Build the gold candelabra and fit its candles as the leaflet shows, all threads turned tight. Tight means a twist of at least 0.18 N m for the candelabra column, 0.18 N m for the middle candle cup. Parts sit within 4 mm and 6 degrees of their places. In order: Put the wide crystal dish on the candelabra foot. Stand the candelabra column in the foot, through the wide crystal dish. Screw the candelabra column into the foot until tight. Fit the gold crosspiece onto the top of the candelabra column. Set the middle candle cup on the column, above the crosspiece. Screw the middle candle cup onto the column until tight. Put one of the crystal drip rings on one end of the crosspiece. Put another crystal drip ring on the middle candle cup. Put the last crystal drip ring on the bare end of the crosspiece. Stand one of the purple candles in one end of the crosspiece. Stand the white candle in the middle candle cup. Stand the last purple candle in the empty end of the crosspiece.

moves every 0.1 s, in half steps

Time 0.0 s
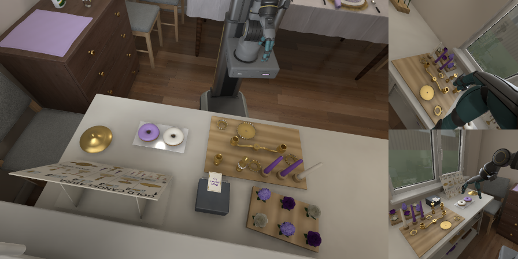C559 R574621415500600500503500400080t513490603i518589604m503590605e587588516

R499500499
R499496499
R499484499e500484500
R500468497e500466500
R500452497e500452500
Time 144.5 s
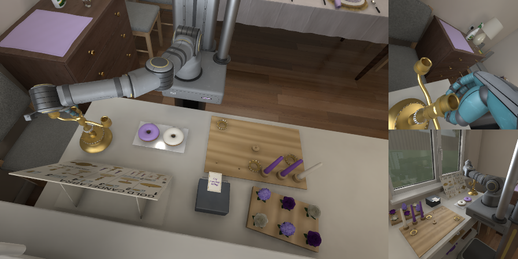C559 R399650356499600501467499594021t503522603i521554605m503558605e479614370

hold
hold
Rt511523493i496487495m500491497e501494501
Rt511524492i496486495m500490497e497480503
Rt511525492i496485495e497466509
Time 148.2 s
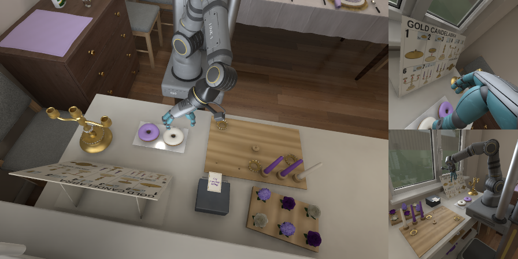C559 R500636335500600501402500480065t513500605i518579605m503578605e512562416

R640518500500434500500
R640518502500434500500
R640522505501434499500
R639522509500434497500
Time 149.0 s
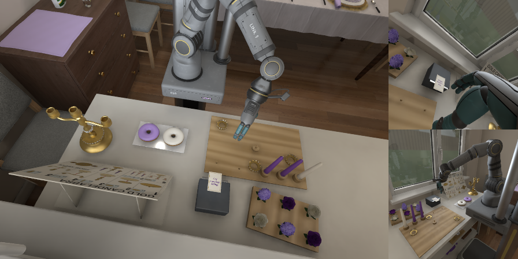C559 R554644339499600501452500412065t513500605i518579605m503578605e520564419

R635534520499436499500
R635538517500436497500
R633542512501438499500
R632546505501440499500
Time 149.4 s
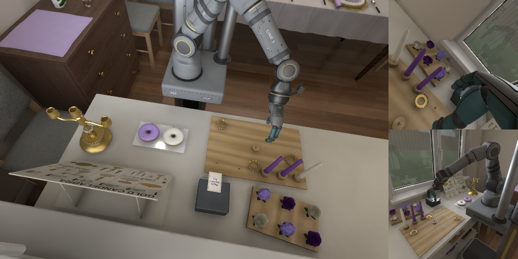C559 R580652342499600501492501400065t513500605i518579605m503578605e530568417

R631554497500440497500
R625562486500442497500
R617572478500444497500
R605584472500446497500
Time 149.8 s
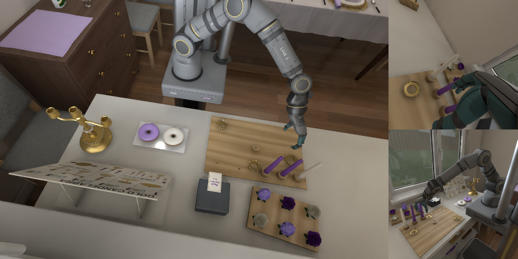C559 R605663341498600501530501405065t513500605i518579605m503578605e541579409

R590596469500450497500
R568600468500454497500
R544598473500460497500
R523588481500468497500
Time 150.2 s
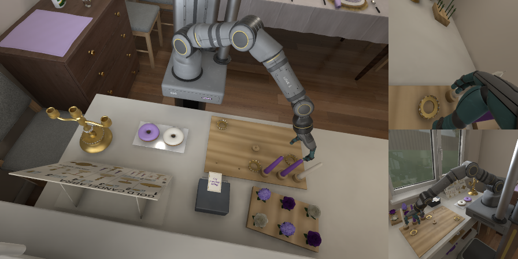C559 R620681337499600500558501418065t513500605i518579605m503578605e547595396

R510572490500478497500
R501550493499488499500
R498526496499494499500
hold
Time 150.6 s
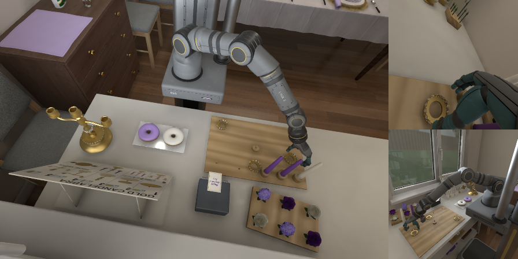C559 R622692335499600500566501425065t513500605i518579605m503578605e548603392

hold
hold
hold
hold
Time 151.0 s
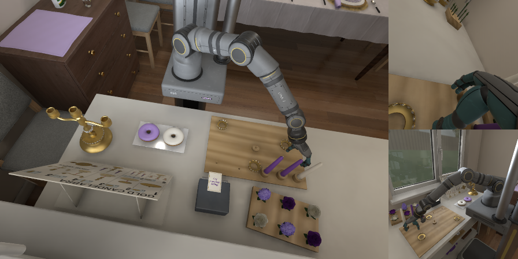C559 R621692335500600500566500425065t513500605i518579605m503578605e548603392

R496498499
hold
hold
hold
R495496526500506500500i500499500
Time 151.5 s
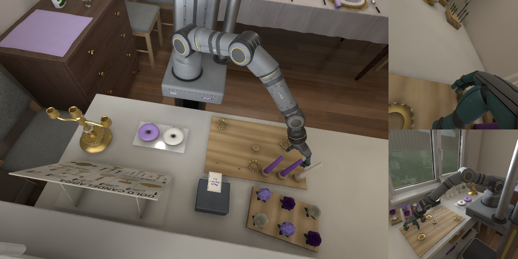C559 R621692335500600500566500425065t513500605i518579605m503578605e548603392

R492494555500514500500t500505500i500496500m500498500
R490494581500516500500t500501500i500498500
R487498587500512500500t500505500i500496500m500498500
R490514573t500499500i500501500m500499500
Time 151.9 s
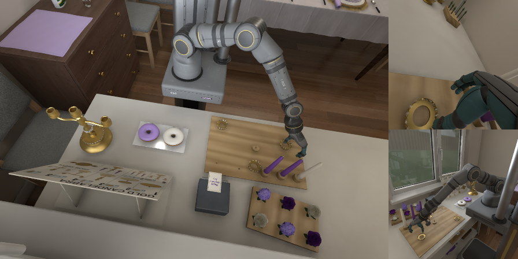C559 R620692348500600500560500420061t513503605i518576605m503576605e553596405

R493530551500500500500i500501500m500501500
R497540527m500501500
R496538510
R497524500
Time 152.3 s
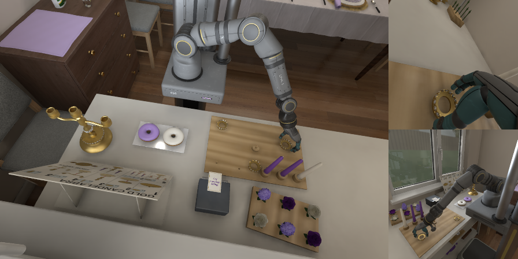C559 R619698355500600500560500420062t513502605i518576605m503577605e557598411

R499510499
hold
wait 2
Rt500504500i500495500m500495500
hold
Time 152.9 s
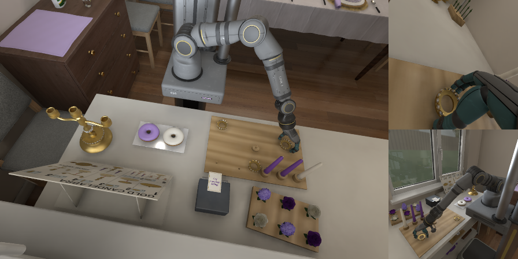C559 R619700355500600500560500420061t513502605i518576605m503576605e557599411

Ri500495500m500495500
Rt500503500i500495500m500495500
Rt500503500i500495500m500495500
Rt500503500i500495500m500495500
Rt500499500i500499500m500499500
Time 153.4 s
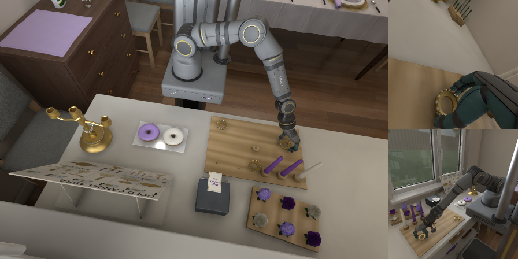C559 R619700355500600500560500420051t513505605i518569605m503569605e557599411

Rt500505500i500498500
Rt500510500i500495500m500499500
Rt500513499i500494499m500497499
R497488500t500511499
R496472499t500511499i499492499m500495499
R486454495
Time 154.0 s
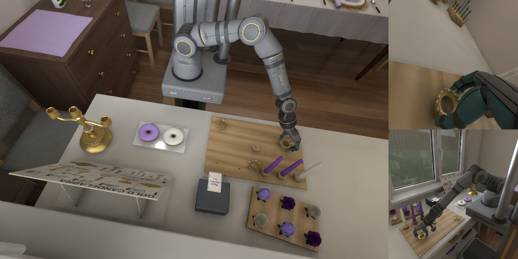C559 R619697355500600500560500420049t513507604i518569605m503569605e556597411

R469444490
R443440485501502501500
R417442477501504501500
R399450471500506500500
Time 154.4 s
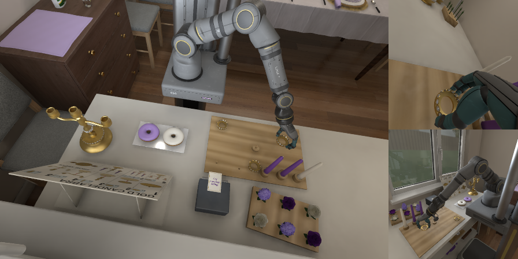C559 R607686352500600500559500419049t513507604i518568605m503569605e549587410

R387460466500506500500
R383466467500506500500
R381470466501508501500
R380474464501508501500
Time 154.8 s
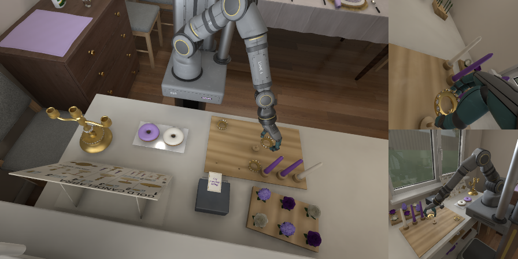C559 R586679345500600500555500417049t513507604i518568605m503569605e538576409

R380474464501508501500
R379476466500508500500
R380474467500508500500
R381476469500508500500
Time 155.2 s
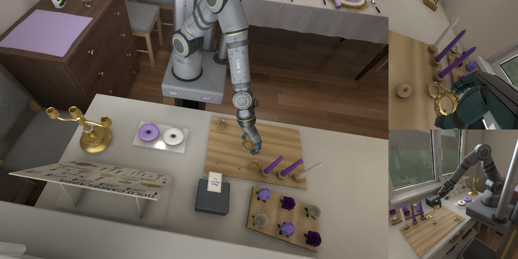C559 R563675339500600500551500414049t513507604i518568605m503569605e525570406

R380474467501510501500
R386476470501510501500
R394478472500510500500
R404480476500510500500
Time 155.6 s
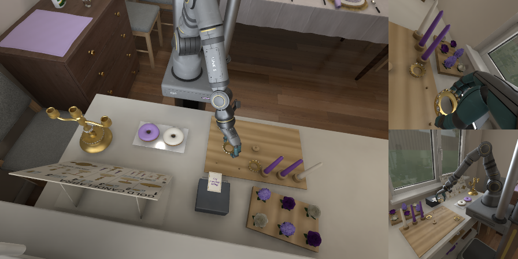C559 R543671334500600500546500411049t513507604i518568605m503569605e508566404

R407480479500510500500
R406478478500510500500
R402476479500510500500
R392472478501512499500
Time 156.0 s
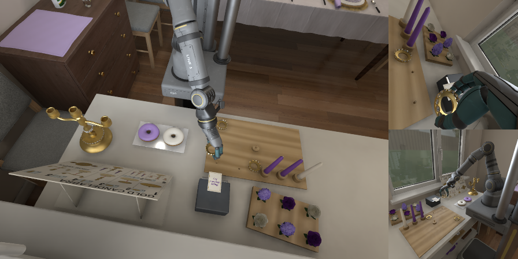C559 R525667330499600500540501408049t513507604i518568605m503569605e491566405

R383468478501512499500
R378466479500514500500
R376466483500514500500
R378468487500516500500
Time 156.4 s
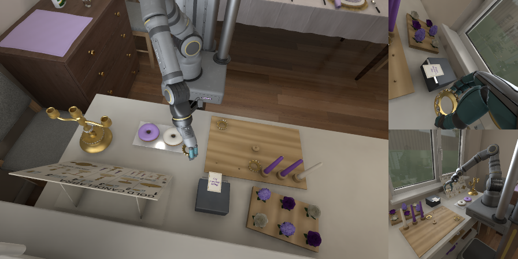C559 R503661327500600501532501405049t513507604i518568605m503569605e473569411

R377466489499516499500
R375466493500516500500
R377466497500516500500
R378466501500516500500
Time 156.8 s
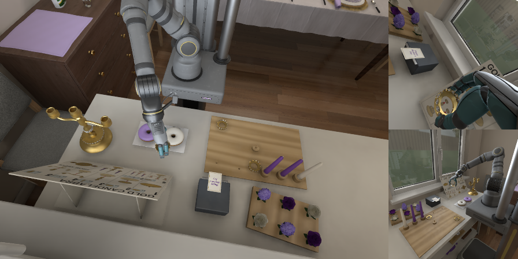C559 R479654326500600500522500402049t513507604i518568605m503569605e461574420

R380468503500516500500
R379468507500518500500
R379468510501518501500
R379468515501518501500
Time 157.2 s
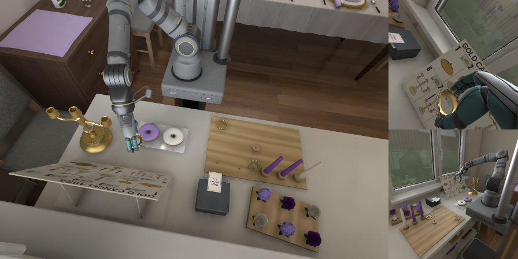C559 R456648327500600500511500401049t513507604i518568605m503569605e455578427

R382470518500518500500e477524530
R380472522500518500500
R381474525499518501500
R381476531500518503500
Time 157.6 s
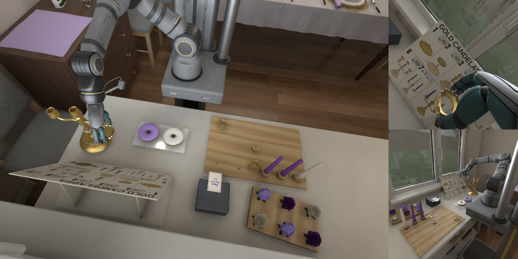C559 R434643332500600500499500400049t513507604i518568605m503569605e451582432

R382478535501518501500
R384480539500518500500
R384484542500518500500t502511500
R386488546500520500500e481526512
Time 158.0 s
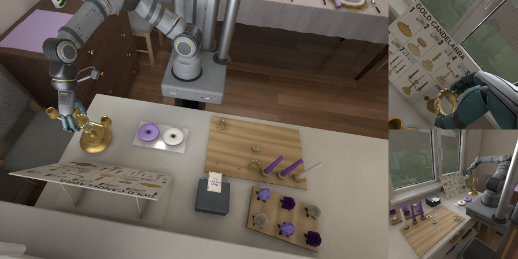C559 R411639340500600500487500401049t513507605i518568605m503569605e448586435

R387494548501520501500e479530508
R389498552501518501500
R389504555501518501500t500512499
R392512557499518501500
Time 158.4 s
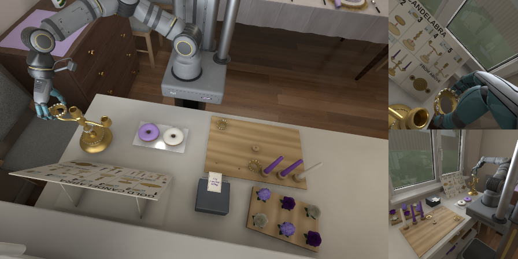C559 R390639350501600501475501403049t514507605i518568605m503568605e444592436

R400524557499518501500
R415536552500516500500
R435544540501512501500
R460548525501508501500
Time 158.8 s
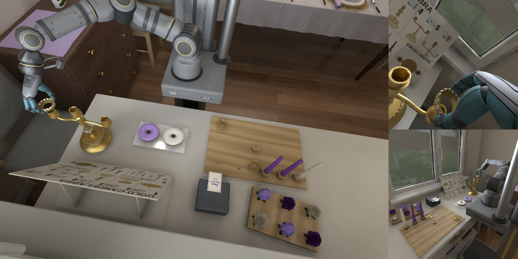C559 R375646360501600500466500406049t514507605i518568605m503568605e441598436

R481544512t499511500
R494528503
R500510497500502500500
hold
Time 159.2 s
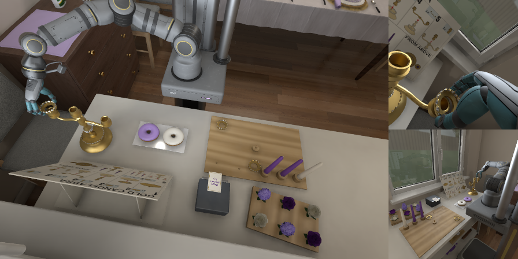C559 R373651361501600500465500406049t513507605i518568605m503568605e440601436

hold
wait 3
R503500500
hold
hold
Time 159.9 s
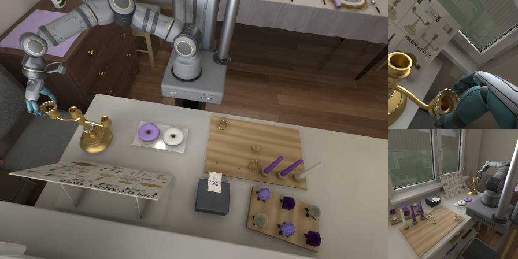C559 R374651361501600500465501406049t513507605i518568605m503568605e440601436

hold
R500502494500500503500
R500504492502500504500
R500506492
hold
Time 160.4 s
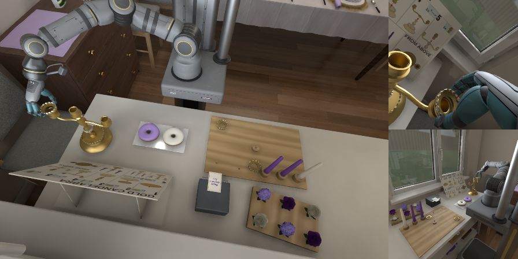C559 R374652360499600501465500407049t513507605i518568605m503568605e440601436

R500506497
R500508500
R500510500
R500508500
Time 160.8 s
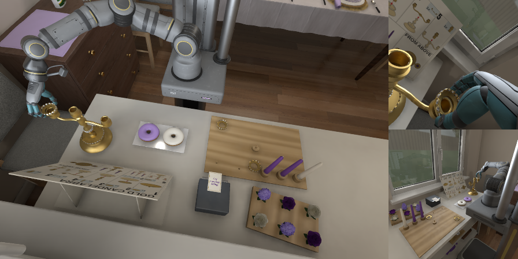C559 R373653360499600501465500406049t513507605i518568605m503568605e440601436

R501508499
hold
hold
hold
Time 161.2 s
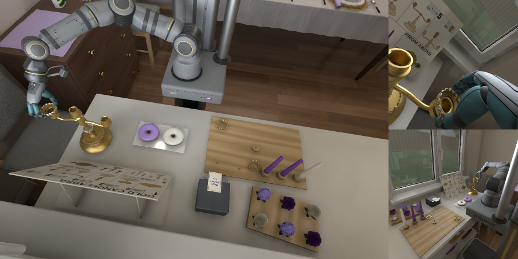C559 R373654359499600501465500407049t512507605i518568605m503569605e439601436

R500500500
R500496500
R500494500
R501490499
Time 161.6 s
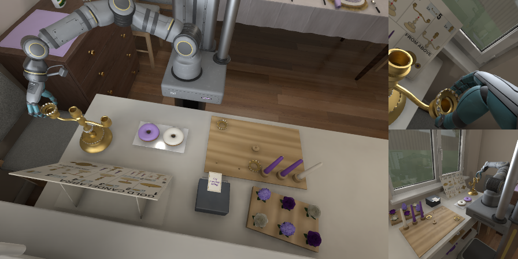C559 R373653360499600501465501406049t512507605i518568605m503568605e440601436

hold
hold
hold
R500500500499500501500
R500500500497500503500
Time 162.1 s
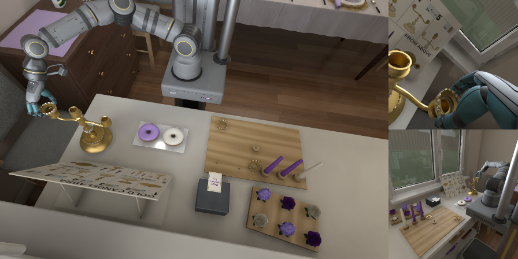C559 R373652360498600500465500407049t512507605i518568605m503568605e440600436

R500500500494500503500
R500500500494500503500
R500502500
R501504499
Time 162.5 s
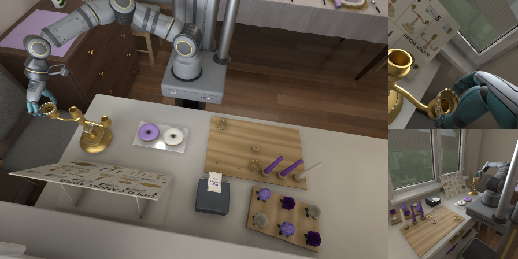C559 R373653360497600498465497407049t512507605i518568605m503568605e440600438

R500506497
R501508499e496510504
R501508499
R501510499t501512499
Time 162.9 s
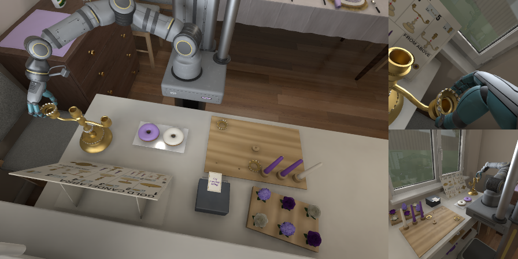C559 R373654360497600498464497407049t512507605i518568605m503569605e439602438

hold
hold
R500504500
hold
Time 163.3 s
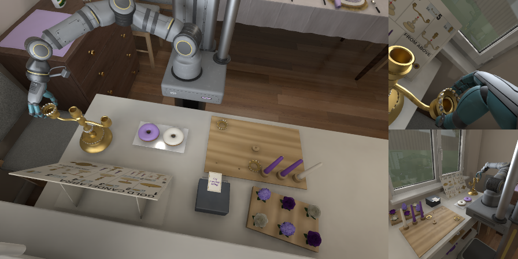C559 R373654360497600498465497407048t512507605i518568605m503569605e439602438

hold
R501498499
R501494499
R501492499
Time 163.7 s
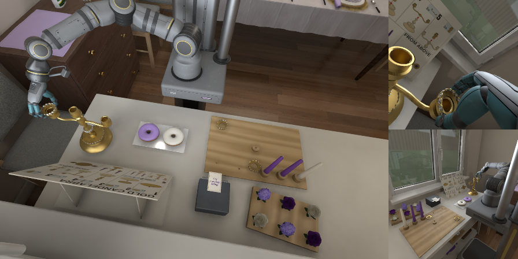C559 R373654360497600498465497407048t512507605i518568605m503569605e439602438

R499490499
R499492499
hold
R501498499
R501498499
hold
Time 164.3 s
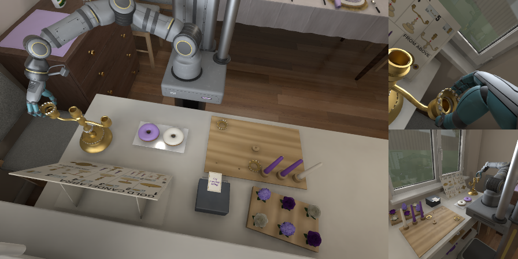C559 R373653360497600498465497407048t513507605i518568605m503569605e440601438

R501498499499500501500
R503500500497500503500
R504500501495500506500
R503500503495500506500
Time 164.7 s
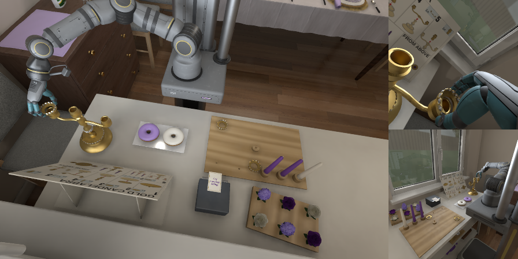C559 R374653360494600495465494407048t513507605i518568605m503569605e440601440

R503500500495500506500
R503500500495500506500
hold
R503502500
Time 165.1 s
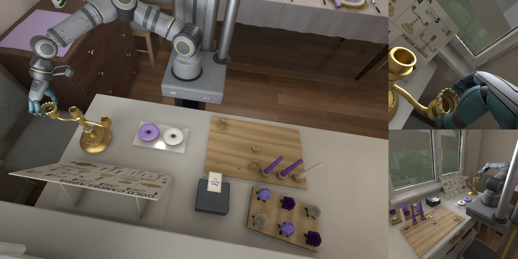C559 R374653360491599492465490407048t513507605i518568605m503569605e441600442

R500506500
R500508500
R500508500t502511500
R501508499
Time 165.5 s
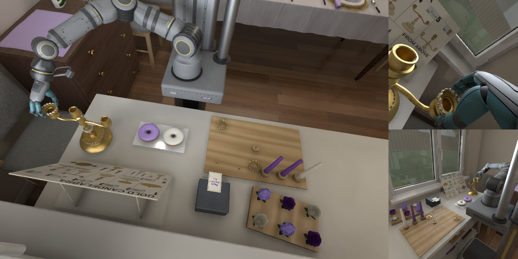C559 R374654360491599492465490407048t513507605i518568605m503569605e440601443

R501508499
hold
hold
hold
R501504499
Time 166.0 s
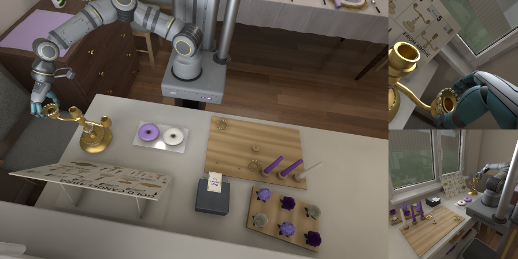C559 R374655360491599492465490407048t514507605i518568605m503568605e440601443

R501512499t500511499
R501516499
R499516499
hold
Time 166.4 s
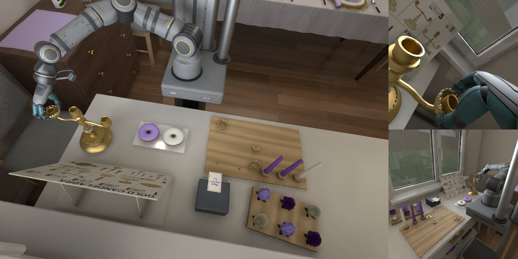C559 R374658360491599492465490407048t514507605i518568605m503568605e440602443

hold
R501500499
hold
Rt499511499
Rt499506500i500497500m500498500
Rt501500500i500499500m500499500
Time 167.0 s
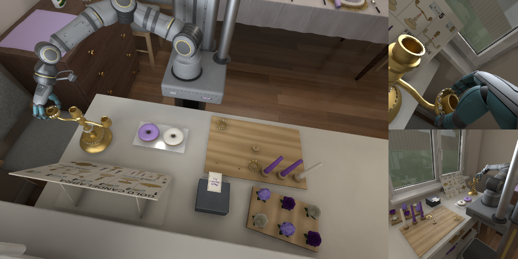C559 R374658360491599492465490407049t513507605i518568605m503569605e440602443

Rt501499500i500501500m500501500
Rt501498500i500502500m500502500
R501498499t500498500i500503500m500503500
Rt500498500i500503500m500503500
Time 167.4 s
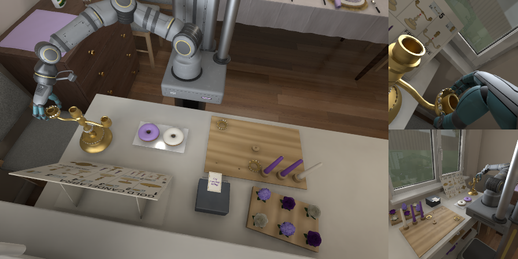C559 R374658360491599492465490407054t514504605i518571605m503571605e440602443

R503486500t499494500i500508500m500508500
R504466501t499496500
R508442500500504500500
R517426497500510500500
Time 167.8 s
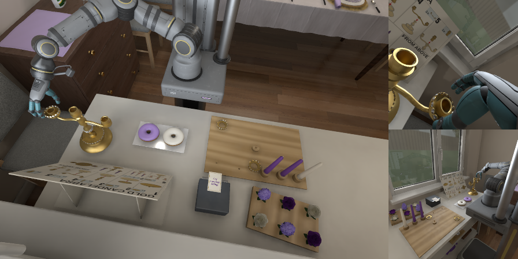C559 R375651360491599492463490407065t513500605i518578605m503578605e441599443

R538422486500516500500
R567426469501520499500
R595446452501522499500e560410482
R617474439501524499500e572410466
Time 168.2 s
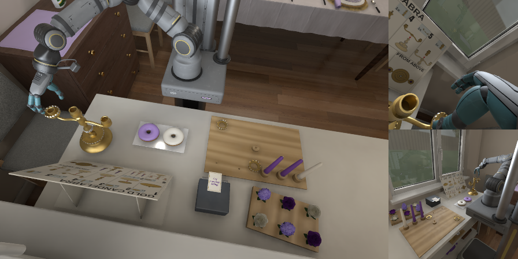C559 R388639354491599494452490413065t513500605i518578605m503578605e450585442

R627500435501524499500
R631520436501522499500
R631530439501522496500
R631538445501522496500
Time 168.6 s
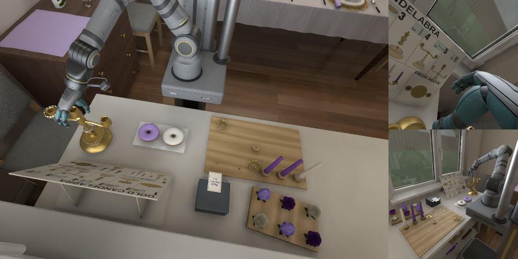C559 R413643342491600497439492421065t513500605i518578605m503578605e466569430

R631540450500520497500
R632542456500518497500e572476447
R633542463500516497500e551486460
R635542467500514497500e536494468
